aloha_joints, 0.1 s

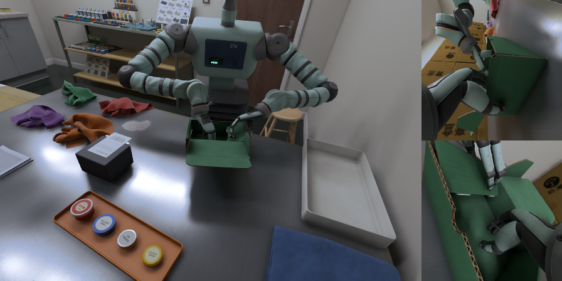R joints 65 45 -65 116 60 -82 80, 477 -41 15, 0 0 -100, 87 50 0, 26, tips 13 20 104, 18 59 105, 3 59 105. L joints 44 58 -48 124 50 -37 -8, 487 81 58, 64 -17 -75, -5 96 -26, 43, tips 13 -14 105, 18 -74 106, 4 -65 105. Torso joints 191. Base. Camera 1133 -25 509, -80 -1 -59, -6 100 7
[0.771, 1.010, -0.844, 2.158, 0.867, -0.652, -0.143, 0.53, 0.013, -0.014, 0.105, 0.018, -0.074, 0.106, 0.004, -0.065, 0.105, 1.140, 0.781, -1.138, 2.022, 1.049, -1.430, 1.390, 0.32, 0.013, 0.020, 0.104, 0.018, 0.059, 0.105, 0.003, 0.059, 0.105, 0.191, 0.000, 0.000, 0.000]

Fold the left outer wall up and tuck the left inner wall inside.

[0.785, 0.989, -0.860, 2.167, 0.833, -0.757, -0.117, 0.44, 0.013, -0.019, 0.104, 0.018, -0.070, 0.106, 0.004, -0.063, 0.104, 1.123, 0.775, -1.149, 2.007, 1.020, -1.409, 1.374, 0.36, 0.008, 0.018, 0.105, 0.018, 0.061, 0.106, 0.003, 0.059, 0.105, 0.191, 0.000, 0.000, 0.000]
